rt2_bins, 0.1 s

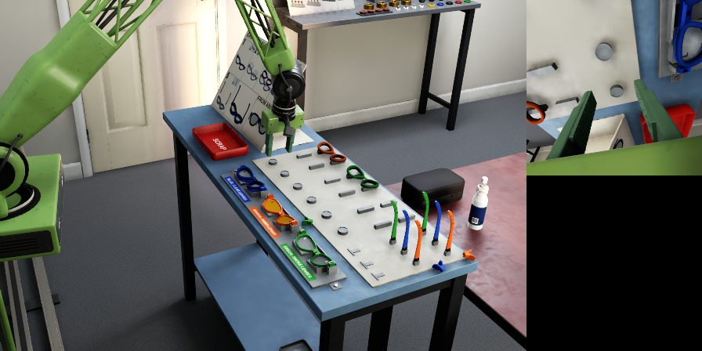R 780 205 915, -3 19 -98, -98 -18 0, 54. Base. Camera 342 -1297 1705, 22 85 -49, 97 -25 1

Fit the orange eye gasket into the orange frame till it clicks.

0 145 135 129 128 128 128 122 128 128 128
